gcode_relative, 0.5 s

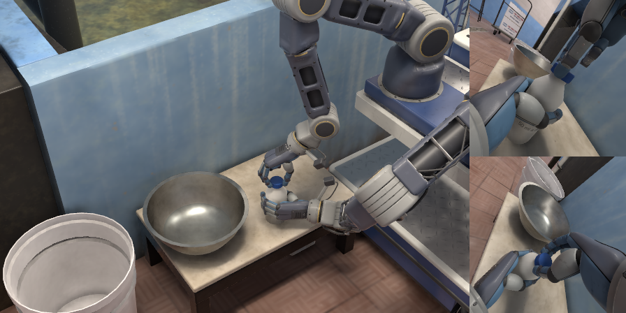R 569 -192 337, 0 0 -100, 84 -55 0, 25, tips 13 20 104, 19 56 105, 6 59 105, -8 37 47. L 569 -223 273, 8 -100 -5, -100 -8 -2, 22, tips 14 -20 102, 18 -58 103, 3 -50 105, -10 -57 102. Camera 1274 732 1433, -40 -64 -66, -84 55 -2

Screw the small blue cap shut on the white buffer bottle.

T1 G91 G1 X1.5 Y-3.4 Z-1.0 A0.0 B0.1 C-54.8 S10.2
T2 G91 G1 X-0.3 Y-0.3 Z0.1 A0.0 B0.0 C0.0 S6.8
T2 M100 (thumb) 1.4 -0.1 -0.1
